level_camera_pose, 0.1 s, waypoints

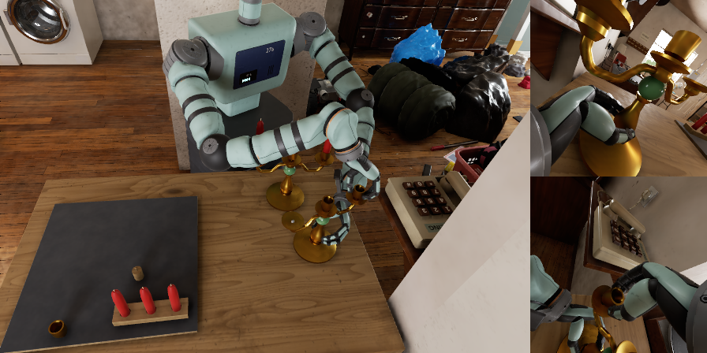R 282 606 572, 0 100 0, 88 0 -48, 25, tips 4 20 104, 18 58 106, 3 57 105. L 204 737 532, -85 26 -47, -48 -1 88, 31, tips 13 -16 104, 18 -58 105, 4 -60 106. Base. Camera 790, 5 71 71, 100 -7 0
R570651393500600500588500452025t500500500i500500500m500500500 L551684383415526453452499588031t500500500i500500500m500500500 B500500500

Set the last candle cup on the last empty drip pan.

R571651393501600500588499452043t507492501i500511499m500510500 L551685383416526453452499588017t498480495i500510497m501507498
